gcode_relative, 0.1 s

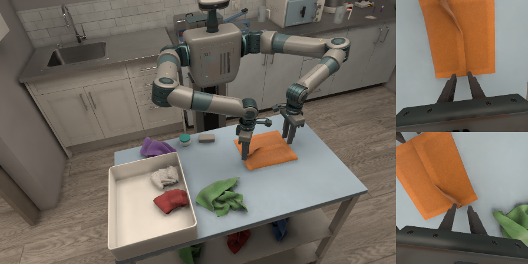R 616 -29 893, 1 0 -100, 83 -56 1, 35. L 584 203 893, 1 0 -100, -100 0 -1, 35. Base. Camera 1363 -387 1761, -74 14 -66, 25 96 -7

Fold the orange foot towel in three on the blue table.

T1 G91 G1 X-11.3 Y0.1 Z4.0 A-0.2 B-0.2 C1.3 S32.1
T2 G91 G1 X-8.2 Y-0.4 Z2.5 A0.0 B0.0 C0.0 S31.7
